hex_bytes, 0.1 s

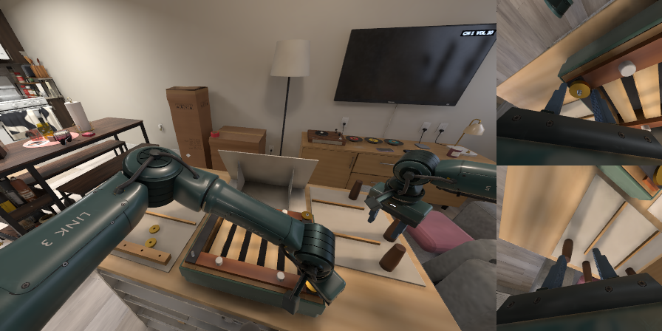R 385 391 315, 14 99 7, -50 1 86, 50. L 165 466 205, 24 96 16, -52 -1 85, 46. Base. Camera 582, 0 52 86, 100 0 0

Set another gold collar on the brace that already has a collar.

8008008008008008008B67E98287517FC8037F295B800800800
